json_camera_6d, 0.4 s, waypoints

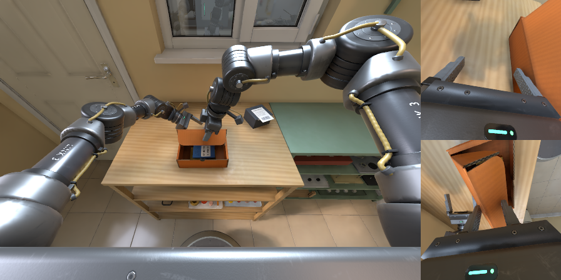R -18 -29 574, -29 53 80, -2 83 -56, 45. L -62 -55 775, 81 45 38, -10 74 -66, 110. Base. Head 0 50. Camera 599, 0 -64 -77
{"right": {"position": [-0.018, -0.029, 0.574], "rotation": [0.957, 0.179, 0.229, -0.022, 0.831, -0.556], "gripper": 0.045}, "left": {"position": [-0.062, -0.055, 0.775], "rotation": [0.577, -0.495, -0.650, -0.105, 0.744, -0.660], "gripper": 0.110}, "base": [0.000, 0.000, 0.000], "head": [0.000, 0.873]}

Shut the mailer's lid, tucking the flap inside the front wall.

{"right": {"position": [-0.017, -0.005, 0.580], "rotation": [0.957, 0.178, 0.227, -0.065, 0.899, -0.433], "gripper": 0.044}, "left": {"position": [-0.062, -0.055, 0.775], "rotation": [0.577, -0.495, -0.649, -0.105, 0.744, -0.660], "gripper": 0.110}, "base": [0.000, 0.000, 0.001], "head": [0.001, 0.873]}
